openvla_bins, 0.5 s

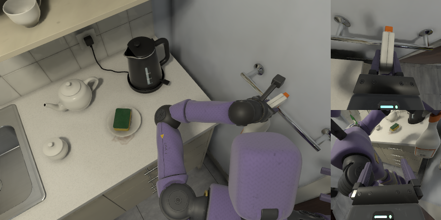R 401 185 588, -87 -15 46, 44 -64 63, 68. L 320 -10 718, 72 -10 69, 53 73 -44, 24. Camera 925, -4 -50 -87

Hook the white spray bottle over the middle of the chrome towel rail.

128 128 128 128 128 128 255 147 124 143 128 128 128 0
